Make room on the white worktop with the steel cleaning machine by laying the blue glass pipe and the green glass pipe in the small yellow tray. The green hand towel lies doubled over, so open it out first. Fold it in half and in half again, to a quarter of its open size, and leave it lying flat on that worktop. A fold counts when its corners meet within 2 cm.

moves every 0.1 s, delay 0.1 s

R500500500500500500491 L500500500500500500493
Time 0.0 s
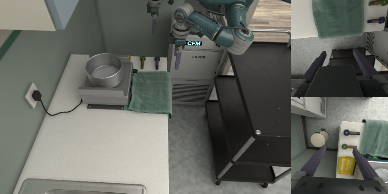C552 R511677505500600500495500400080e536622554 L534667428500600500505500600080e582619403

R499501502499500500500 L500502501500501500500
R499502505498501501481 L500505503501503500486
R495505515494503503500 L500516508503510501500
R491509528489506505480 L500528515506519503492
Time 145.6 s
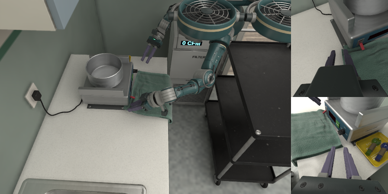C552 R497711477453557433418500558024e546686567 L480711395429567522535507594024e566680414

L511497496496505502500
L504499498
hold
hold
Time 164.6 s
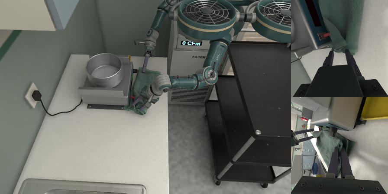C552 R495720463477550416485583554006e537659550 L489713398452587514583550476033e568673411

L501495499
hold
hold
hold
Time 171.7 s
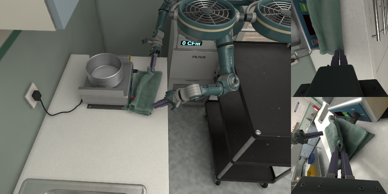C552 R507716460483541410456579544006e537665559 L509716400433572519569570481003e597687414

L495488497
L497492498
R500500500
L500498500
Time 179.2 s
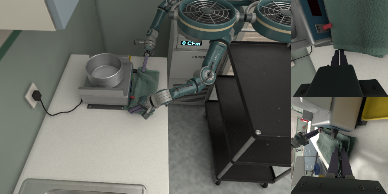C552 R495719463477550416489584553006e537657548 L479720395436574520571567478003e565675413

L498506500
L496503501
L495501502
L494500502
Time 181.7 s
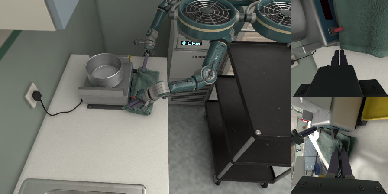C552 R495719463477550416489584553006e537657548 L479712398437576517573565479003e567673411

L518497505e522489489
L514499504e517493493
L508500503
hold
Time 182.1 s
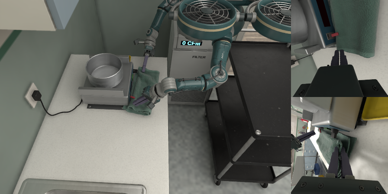C552 R495719463477550416489584553006e537657548 L485711400437576517573565479003e576669406

hold
hold
L496501497
L492503494500501501500
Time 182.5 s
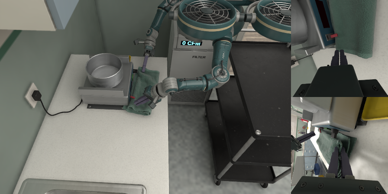C552 R495719463477550416489584553006e537657548 L487711401437576518573565479003e577669406

L487505491500501502500
L486507489500501502500
L487510491500501502500
L489513494
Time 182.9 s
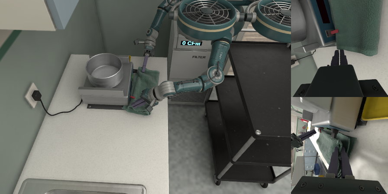C552 R495719463477550416489584553006e537657548 L483712397436575519572566479003e571672408

L493517497
L495517498
L497515499
L498512499
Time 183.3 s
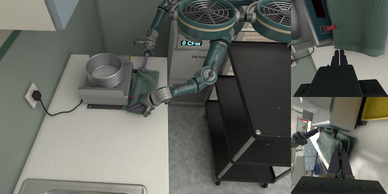C552 R495719463477550416489584553006e537657548 L479718396436574519571567478003e566674412

L499509499
L499507500
L497504501
L495501501
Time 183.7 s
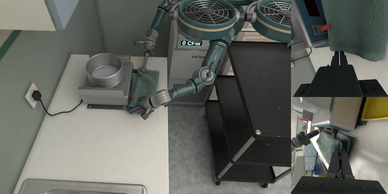C552 R495719463477550416489584553006e537657548 L479722396436574519571567478003e565676413

L493500501
L493501502
L493500502
L493500501
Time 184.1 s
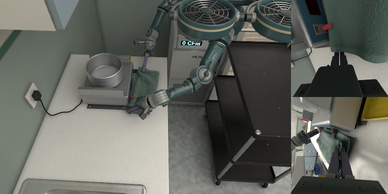C552 R495719463477550416489584553006e537657548 L476723396436574519571567478003e562675414

L494501501
L496501501
hold
L502500500
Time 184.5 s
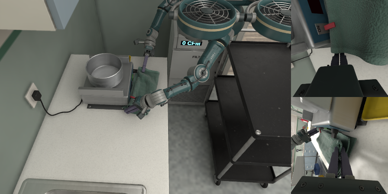C552 R495719463477550416489584553006e537657548 L474723397436574519571567478003e559674416

L504500499
L506501499
L507501499
L508500500
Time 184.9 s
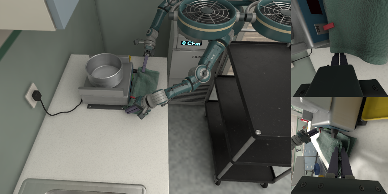C552 R495719463477550416489584553006e537657548 L475722396436574519571567478003e561675415

L507498500
L506496500
L503491500
L502487500
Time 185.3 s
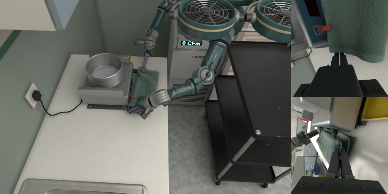C552 R495719463477550416489584553006e537657548 L478722396436574519571567478003e564676413

L505484502
L509484504500499499500
L513485506500499498500
L513485507500499498500
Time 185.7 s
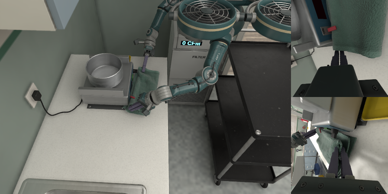C552 R495719463477550416489584553006e537657548 L480716397436574519571567478003e568674410

L512487507
L509490505500500499500
L505495503500500499500
hold
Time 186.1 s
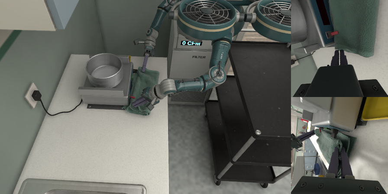C552 R495719463477550416489584553006e537657548 L485711399437576517573565479003e575671407

hold
hold
L500500499502497499513
L501499496506493497524
L503496491512485494500
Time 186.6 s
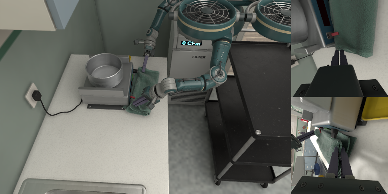C552 R495719463477550416489584553006e537657548 L485710399438576517574565480003e575670407

L505494488517477492500
L505495488520472491500
L504498490521469491500
L503502493523467491500
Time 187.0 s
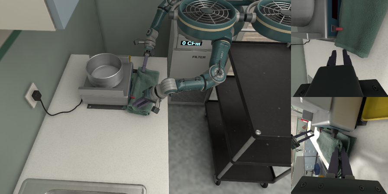C552 R495719463477550416489584553006e537657548 L487709396440578517580559509018e573669407

L502505494524466491500
L502506496524465491500
L502506496524465491500
L502506497523465492500
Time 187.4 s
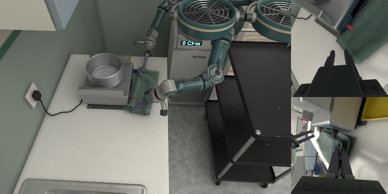C552 R495719463477550416489584553006e537657548 L488710393443581516567534566027e572669407

L502506497522467492500
L501504498517475494500
L501503498511484496500
L500501499505492498500
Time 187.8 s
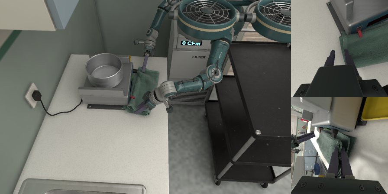C552 R495719463477550416489584553006e537657548 L488712392445582515534505594027e570670408

hold
L500500500
hold
hold
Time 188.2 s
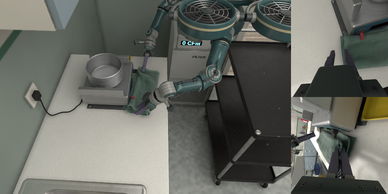C552 R495719463477550416489584553006e537657548 L489713391446583515527500596027e570670408

L498503499501500500496
L497506499502500500492
L495510499504500499500
L494513498505500499494
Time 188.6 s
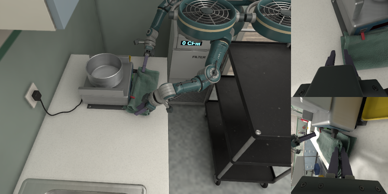C552 R495719463477550416489584553006e537657548 L488714391446582517527498596020e568670409

L492513497505500499500
L494513499504500499500
L497511500
L499510501500500499500
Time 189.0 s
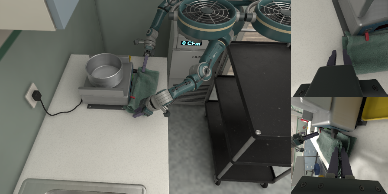C552 R495719463477550416489584553006e537657548 L485719391447582522527492596018e560669413

L500507501
L500504503
L501502505
L502501506
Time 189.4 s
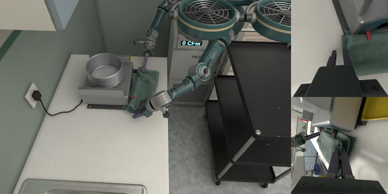C552 R495719463477550416489584553006e537657548 L485722391448582522527492596018e559670414

L502500506
L502500506
L501501505
L501502503
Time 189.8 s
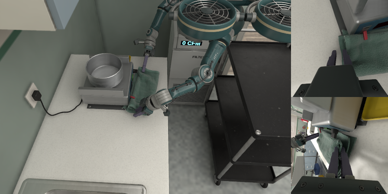C552 R495719463477550416489584553006e537657548 L486722394448582522527492596018e563672413

L500502501
L500502500
hold
hold
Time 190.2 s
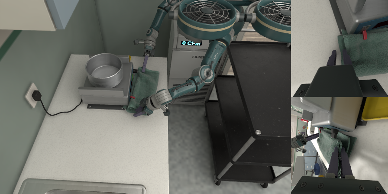C552 R495719463477550416489584553006e537657548 L486723394448582522527492596018e564673412

hold
L500500500500500500488
hold
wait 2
L500500500500500500497
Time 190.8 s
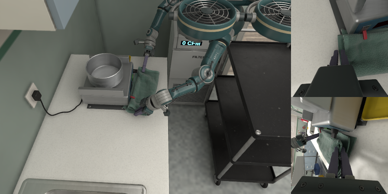C552 R495719463477550416489584553006e537657548 L486723394448582522527492596003e563673413

hold
L500501500500500500506
hold
L500500501
L501500503
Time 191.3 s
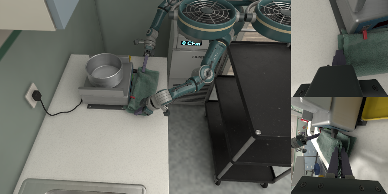C552 R495719463477550416489584553006e537657548 L486723394448582522527492596000e563673413

L501500504
L501500504
L501499503
L501499501
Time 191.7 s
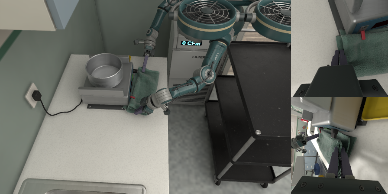C552 R495719463477550416489584553006e537657548 L486723396448582522527492596002e565674412

hold
L500498499
L500498499
L500498499
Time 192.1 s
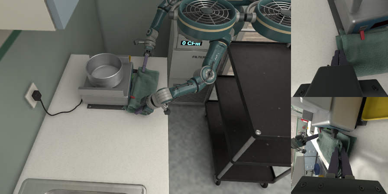C552 R495719463477550416489584553006e537657548 L487722396448582522527492596002e565674412

hold
hold
hold
L500500499502499500509
L500500498504498501519
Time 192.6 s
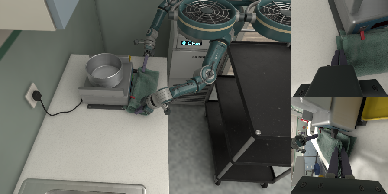C552 R495719463477550416489584553006e537657548 L487722395448582522527492596002e565673412

L499500497507496501500
L499499495508495501515
L499499496509494501500
L499500498507495501500
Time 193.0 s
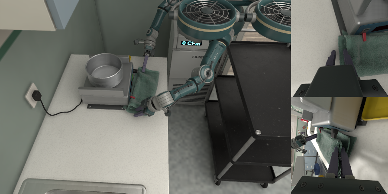C552 R495719463477550416489584553006e537657548 L486721394445579527522483596022e563673413

L500500501
L501500504501499500500
L501500505
L501501505
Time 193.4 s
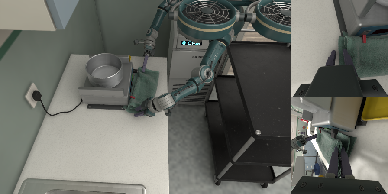C552 R495719463477550416489584553006e537657548 L487722395444578528518478596022e563673413

L500502503
L500504501
L500504501
L500503501
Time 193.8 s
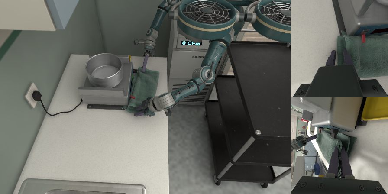C552 R495719463477550416489584553006e537657548 L487723396444578528518478596022e564674412

hold
L500501500
L500501500500500500484
hold
hold
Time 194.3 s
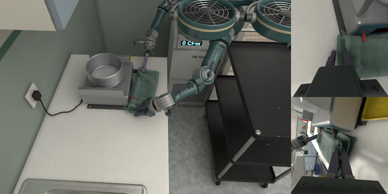C552 R495719463477550416489584553006e537657548 L487723396444578528518478596022e564674413

hold
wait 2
L500501500500500500500
L501500501500500500497
L501500503
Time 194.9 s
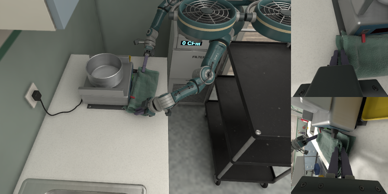C552 R495719463477550416489584553006e537657548 L486723396443577529518478596007e564674413

L502500505
L501500505
hold
L500499501
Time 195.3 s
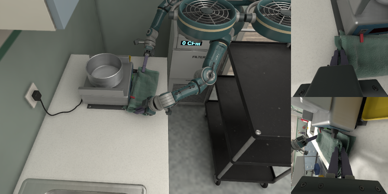C552 R495719463477550416489584553006e537657548 L487723397444577529518478596005e567675412

L500498500
L500498499500500500505
L500498499
L500498499
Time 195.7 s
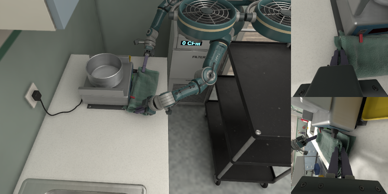C552 R495719463477550416489584553006e537657548 L487722397444577529518478596005e567675412

hold
hold
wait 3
L500498501
L499497501499501500500
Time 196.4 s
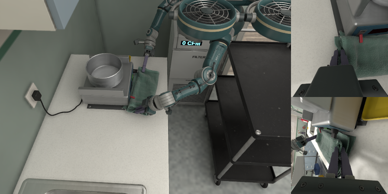C552 R495719463477550416489584553006e537657548 L487722397444577529518478596006e566675412

L499494501498501499500
L499493501497501499500e502494496
L500492501496501499500
L500492501497502500500
